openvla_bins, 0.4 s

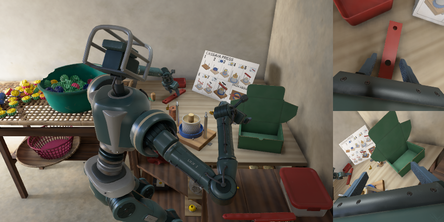R 321 5 1270, 49 -1 87, 73 55 -40, 110. L 57 -128 1989, 32 56 76, 76 33 -56, 59. Base. Camera 986, -4 -85 -53

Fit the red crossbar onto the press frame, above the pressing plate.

128 128 128 128 128 128 255 132 135 137 128 128 128 136 128 128 128
